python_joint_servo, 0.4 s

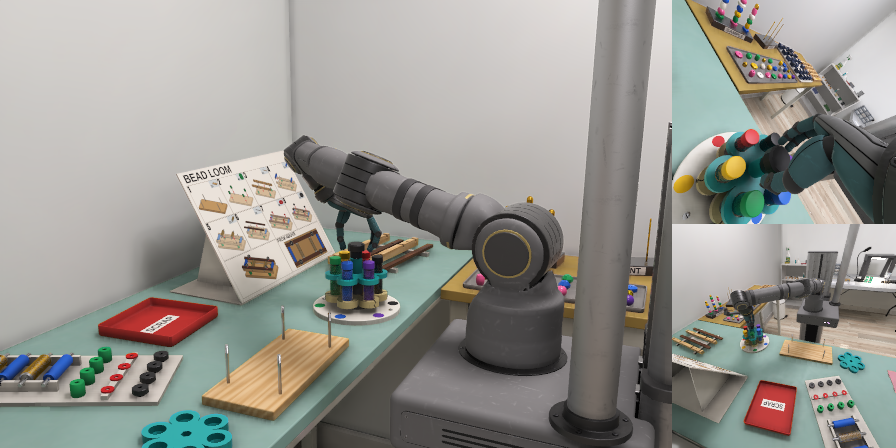R joints 5 74 -72 46 32 103 110, 443 -310 141, 0 0 -100, -95 -30 0, 44, tips 13 11 105, 18 68 106, 3 68 106. Torso joints 539. Base. Camera -101 894 501, 43 -87 -23, -90 -44 -1
arm.servo_j([0.087, 1.296, -1.263, 0.802, 0.561, 1.801, 1.925])
arm.gripper.move(0.044)
arm.move_thumb(0.013, 0.011, 0.105)
arm.move_index(0.018, 0.068, 0.106)
arm.move_middle(0.003, 0.068, 0.106)
torso.move(0.539)
base.move(0.000, 0.000, 0.000)

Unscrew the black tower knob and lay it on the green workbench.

arm.servo_j([0.094, 1.299, -1.262, 0.791, 0.562, 1.804, 1.931])
arm.gripper.move(0.035)
arm.move_thumb(0.013, 0.017, 0.105)
arm.move_index(0.018, 0.063, 0.106)
arm.move_middle(0.003, 0.062, 0.106)
base.move(0.000, 0.000, -0.001)
